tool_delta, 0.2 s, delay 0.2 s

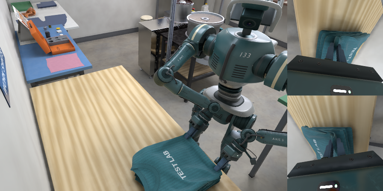R 257 867 763, -56 77 -32, 66 64 38, 13. L 365 866 572, -57 76 -32, -65 -65 -39, 11. Base. Camera 1751, 1 61 79, 100 -2 0

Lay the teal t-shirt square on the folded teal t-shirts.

R501500497500500500517 L500500496500501501520 B500500500
